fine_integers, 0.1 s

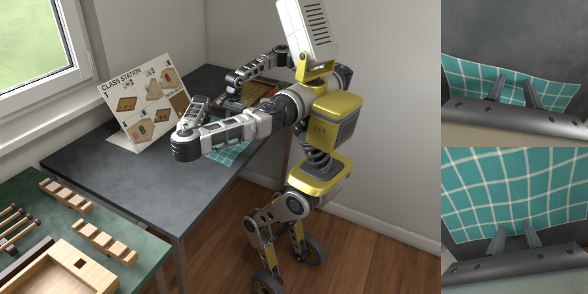R 370 60 894, 0 0 -100, 97 24 0, 38. L 311 296 894, 0 0 -100, 97 24 0, 39. Base. Camera -477 941 1660, 58 -55 -60, -69 -73 0
36965,5991,89389,-19379,-24708,36,3784,31122,29627,89350,-19321,-24726,-48,3862,0,0,0

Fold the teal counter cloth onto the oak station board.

37031,6085,88871,-19376,-24709,39,3781,31125,29641,88965,-19318,-24705,26,3860,-5,-3,-2
